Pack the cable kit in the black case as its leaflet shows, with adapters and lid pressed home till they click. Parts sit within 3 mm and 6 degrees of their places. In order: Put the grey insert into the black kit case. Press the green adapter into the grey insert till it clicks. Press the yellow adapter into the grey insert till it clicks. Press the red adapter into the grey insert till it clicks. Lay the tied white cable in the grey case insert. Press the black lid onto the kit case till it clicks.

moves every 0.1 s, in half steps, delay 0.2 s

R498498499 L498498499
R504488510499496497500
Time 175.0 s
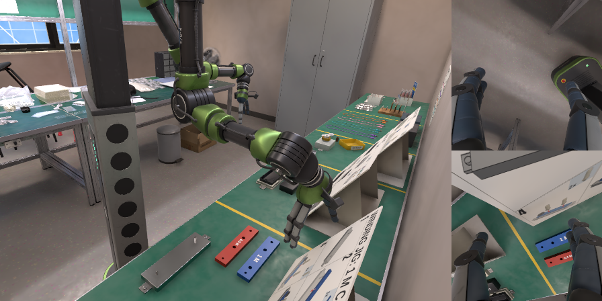C525 R560612380516599495412511453126t500425646i512574647m488574647e478553439 L528612599511599506474509404126t500575645i512426647m488426647e458540562

R515470527495488496500
R528446550490478492500
R539424569487470490500
R547410583484466487500
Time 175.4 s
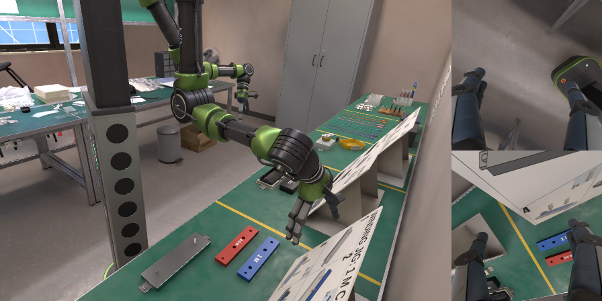C525 R562609384518598493415512449126t500425646i512574647m488574647e477553440 L528612599511599506474509404126t500575645i512426647m488426647e458540562

R549404593484462485500
R545404599484462485500
R541406602485460483500
R535408606485460483500
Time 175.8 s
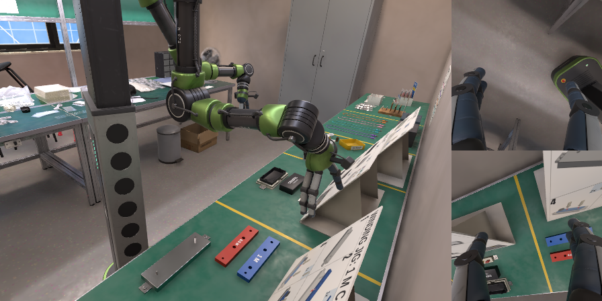C525 R570594398526596488428511432126t500425646i512574647m488574647e473553443 L528612599511599506474509404126t500575645i512426647m488426647e458540562

R532412609486458481500
R528414614486458481500
R522420618487458480500
R514426622489456479500
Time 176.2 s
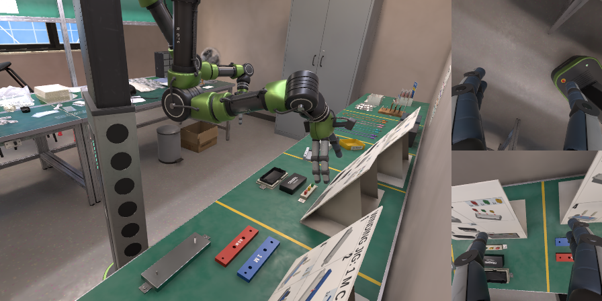C525 R577579415538592487446510416126t500425646i512574647m488574647e470552443 L528612599511599506474509404126t500575645i512426647m488426647e458540562

R507432623489456479500
R498438624490456477500
R491444626490456477500
R482452626492456476500
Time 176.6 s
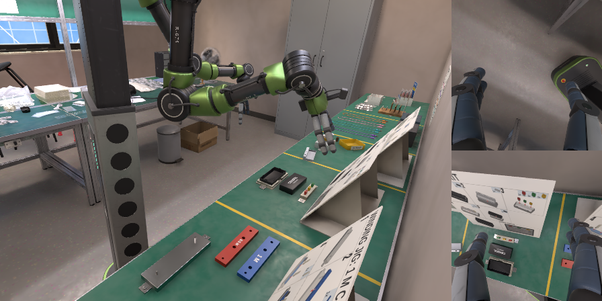C525 R579568436551586491469508405126t500425646i512574647m488574647e466552442 L528612599511599506474509404126t500575645i512426647m488426647e458540562

R476460626492456476500
R469466623492456476500
R460472622495456474500
R454476617495456474500
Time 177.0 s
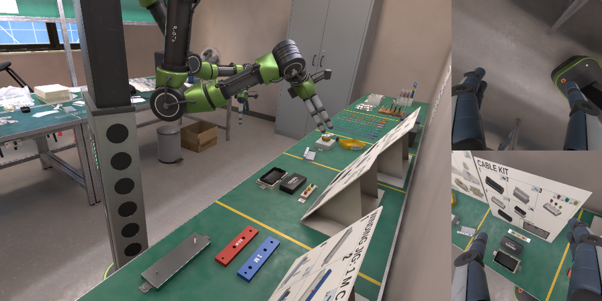C525 R576561456563578500494505400126t500425646i512574647m488574647e460551440 L528612599511599506474509404126t500575645i512426647m488426647e458540562

R447480612497456475500
R447484597498462478500
R452488578499468480500
R466494553501478487500
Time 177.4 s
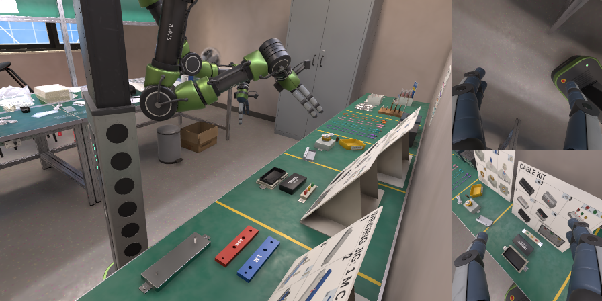C525 R569557476571569514518501402126t500425646i512574647m488574647e453549435 L528612599511599506474509404126t500575645i512426647m488426647e458540562

R480496529
hold
hold
hold
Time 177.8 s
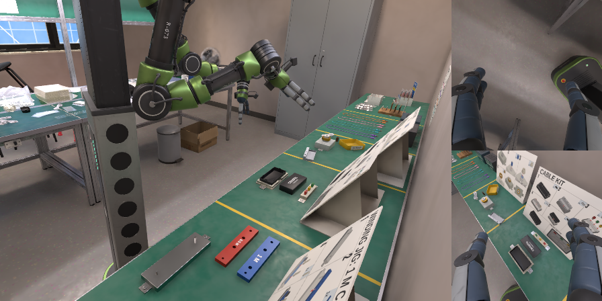C525 R565556483573565521527500404126t500425646i512574647m488574647e450548432 L528612599511599506474509404126t500575645i512426647m488426647e458540562

hold
hold
hold
R497498497
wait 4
B502503497
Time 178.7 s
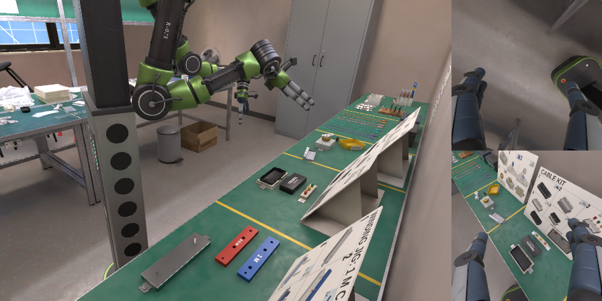C525 R565556482573565521527500404126t500425646i512574647m488574647e450548432 L528612599511599506474509404126t500575645i512426647m488426647e458540562

B505508492
B508513487
B511518482
B514523477
B517528472
